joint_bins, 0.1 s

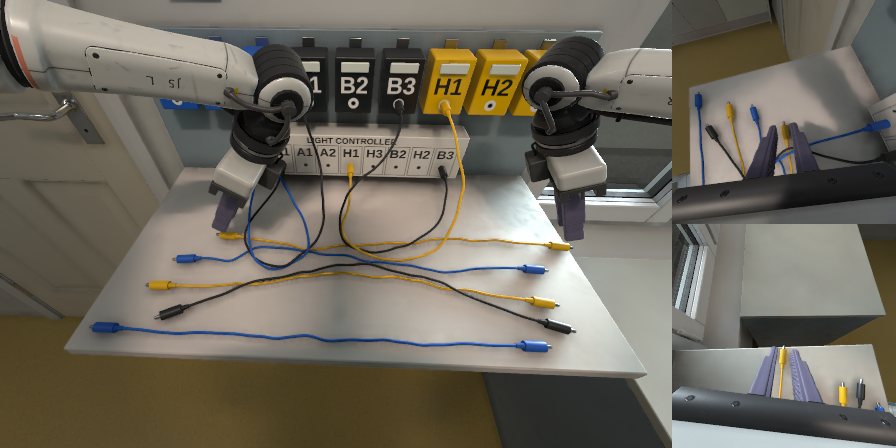R joints 107 39 -112 87 -94 104 -38, 499 -358 57, -7 -49 -87, -99 15 0, 23. L joints 112 21 -116 93 -85 99 -31, 484 214 56, 5 50 -87, 100 -10 0, 23. Torso joints 317. Base. Camera 150 5 406, 69 4 -73, 6 -100 0

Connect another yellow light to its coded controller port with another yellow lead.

128 128 122 132 127 121 128 45 123 126 126 123 128 127 133 45 129 128 128 128
